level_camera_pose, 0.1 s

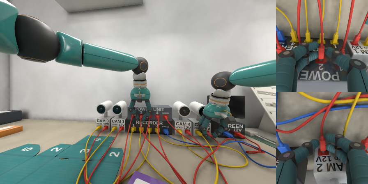R 320 186 404, 2 96 27, -99 -1 12, 12, tips 0 -15 145, 12 14 146, -12 15 147. L 13 120 443, 3 96 26, -99 0 11, 13, tips 0 15 145, 12 -15 146, -12 -15 146. Base. Head 7 0. Camera 1063, 0 0 100, 100 0 0
R580547351502596527401499512012t500500500i500500500m500500500 L503530361503596526401500511013t500500500i500500500m500500500 B500500500 E500500

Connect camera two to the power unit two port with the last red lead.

R580547351503596527401499512007t500504500i500496500m500502500 L503530361502596526401499510008t500496500i500504500m500499500
